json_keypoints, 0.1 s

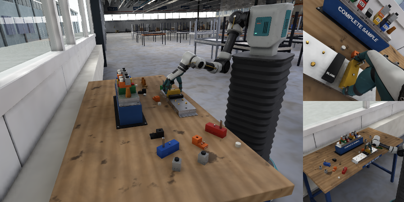R 555 -292 939, 3 1 -100, 86 -51 2, 80, tips 15 1 125, 24 96 127, 6 95 126, -10 43 56, -22 42 51. Base. Camera 1407 452 1327, -62 -69 -37, -74 68 -4
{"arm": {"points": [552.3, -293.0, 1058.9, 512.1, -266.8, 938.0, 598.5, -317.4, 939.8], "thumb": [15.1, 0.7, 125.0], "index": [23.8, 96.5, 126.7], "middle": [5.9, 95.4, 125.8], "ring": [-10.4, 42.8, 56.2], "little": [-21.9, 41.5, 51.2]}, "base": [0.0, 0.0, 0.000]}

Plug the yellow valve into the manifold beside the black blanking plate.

{"arm": {"points": [550.8, -293.1, 1040.8, 515.5, -270.3, 920.6, 588.9, -313.3, 921.0], "thumb": [18.0, 48.4, 117.9], "index": [22.1, 74.0, 128.4], "middle": [5.8, 72.5, 122.8], "ring": [-10.7, 42.4, 55.7], "little": [-21.1, 40.6, 51.9]}, "base": [0.0, -0.1, 0.000]}
